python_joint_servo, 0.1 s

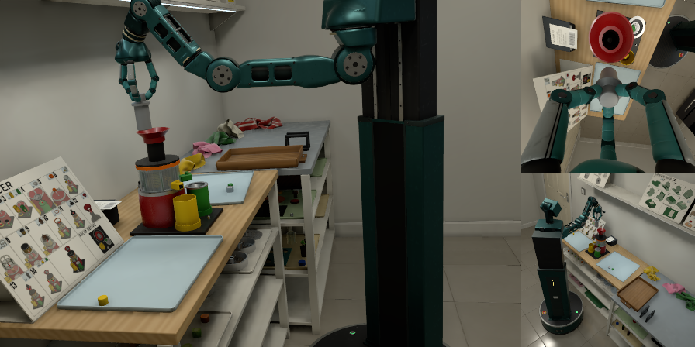R joints 40 84 60 -19 -107 -162, 509 -403 1190, 1 0 -100, -35 94 0, 23, tips 0 -19 152, 18 11 152, -17 10 152. Torso joints 594. Base. Camera 1124 918 1320, -59 -77 -26, -77 63 -9
arm.servo_j([0.698, 1.474, 1.039, -0.330, -1.863, -2.831])
arm.gripper.move(0.023)
arm.move_thumb(0.000, -0.019, 0.152)
arm.move_index(0.018, 0.011, 0.152)
arm.move_middle(-0.017, 0.010, 0.152)
torso.move(0.594)
base.move(0.000, 0.000, 0.000)

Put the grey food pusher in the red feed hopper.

arm.servo_j([0.793, 1.489, 1.021, -0.283, -1.848, -2.874])
arm.gripper.move(0.008)
arm.move_thumb(0.000, -0.004, 0.144)
arm.move_index(-0.003, -0.001, 0.140)
arm.move_middle(0.004, -0.002, 0.139)
base.move(0.000, 0.000, 0.001)
